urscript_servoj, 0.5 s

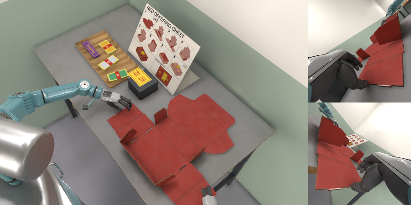R joints 25 37 -13 70 107 -53 -81, 553 -287 27, 34 41 -85, 54 66 53, 43, tips 12 16 124, 21 74 125, 4 74 125. L joints 28 48 -33 76 126 -38 -85, 547 277 31, 35 -40 -85, -55 64 -53, 43, tips 12 -17 124, 21 -74 125, 4 -74 125. Torso joints 294. Base. Camera 207 -404 1173, 35 45 -83, 78 -62 -1
servoj([0.4441, 0.6474, -0.2304, 1.2261, 1.8723, -0.9222, -1.4201]) # right
rq_move(139) # right
set_thumb([0.012, 0.016, 0.124]) # right
set_index([0.021, 0.074, 0.125]) # right
set_middle([0.004, 0.074, 0.125]) # right
servoj([0.4921, 0.8416, -0.5690, 1.3269, 2.1985, -0.6593, -1.4900]) # left
rq_move(142) # left
set_thumb([0.012, -0.017, 0.124]) # left
set_index([0.021, -0.074, 0.125]) # left
set_middle([0.004, -0.074, 0.125]) # left
set_torso([0.294])
set_base([0.000, 0.000, 0.0000])

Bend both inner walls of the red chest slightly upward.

servoj([0.3914, 0.6027, -0.1254, 1.2303, 1.9918, -0.9680, -1.5351]) # right
rq_move(171) # right
set_thumb([0.019, 0.023, 0.123]) # right
servoj([0.4031, 0.7922, -0.4288, 1.3293, 2.3191, -0.7261, -1.6401]) # left
rq_move(171) # left
set_thumb([0.018, -0.022, 0.124]) # left
set_base([0.000, 0.000, -0.0001])
